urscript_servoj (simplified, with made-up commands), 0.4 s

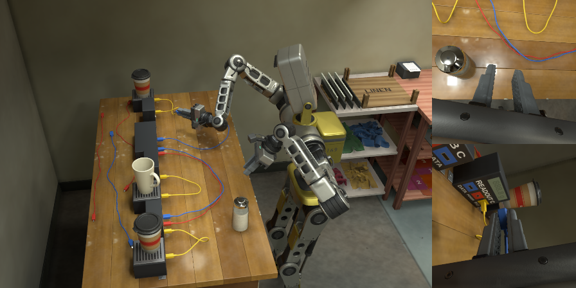R joints 126 23 -136 114 -143 102 40, 549 -243 1207, 79 -62 -5, 2 -5 100, 10. L joints 151 77 -98 123 -72 98 39, 345 298 1300, 57 -9 -82, -17 -99 0, 24. Torso joints 476. Base. Camera 633 1548 2411, -11 -78 -61, -99 14 0
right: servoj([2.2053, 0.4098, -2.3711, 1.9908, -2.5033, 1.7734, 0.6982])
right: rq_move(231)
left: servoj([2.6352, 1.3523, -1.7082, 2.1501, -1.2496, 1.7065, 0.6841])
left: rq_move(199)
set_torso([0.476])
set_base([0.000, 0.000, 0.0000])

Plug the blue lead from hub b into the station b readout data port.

right: servoj([2.0925, 0.5523, -2.2205, 1.9490, -2.3222, 1.5768, 0.7435])
right: rq_move(254)
